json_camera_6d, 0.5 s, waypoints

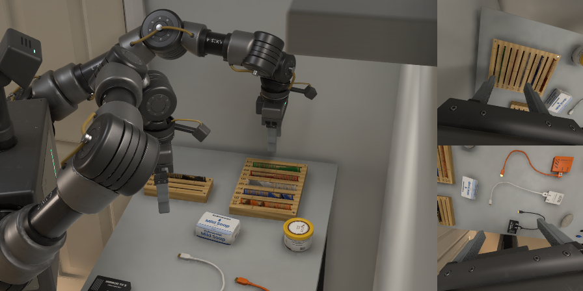R -111 83 1424, 3 83 55, 13 55 -83, 110. L 140 -15 1818, 3 83 56, -23 55 -80, 61. Base. Camera 1992, -3 -83 -55
{"right": {"position": [-0.111, 0.083, 1.424], "rotation": [0.991, -0.093, 0.092, 0.128, 0.547, -0.827], "gripper": 0.110}, "left": {"position": [0.140, -0.015, 1.818], "rotation": [0.972, 0.107, -0.209, -0.233, 0.547, -0.804], "gripper": 0.061}, "base": [0.000, 0.000, 0.000]}

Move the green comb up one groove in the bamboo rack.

{"right": {"position": [-0.110, 0.083, 1.425], "rotation": [0.991, -0.093, 0.093, 0.129, 0.546, -0.828], "gripper": 0.110}, "left": {"position": [0.140, -0.015, 1.820], "rotation": [0.972, 0.109, -0.208, -0.233, 0.546, -0.805], "gripper": 0.110}, "base": [0.000, 0.000, 0.000]}
